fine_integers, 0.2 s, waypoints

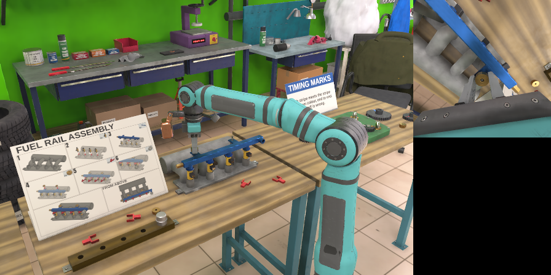R 629 143 150, 0 0 -100, -83 56 0, 28. Base. Camera -399 882 816, 71 -55 -44, -62 -78 -2
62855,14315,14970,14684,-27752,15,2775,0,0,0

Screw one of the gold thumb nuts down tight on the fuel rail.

62845,14364,14928,6329,-30740,9,0,10,22,-2
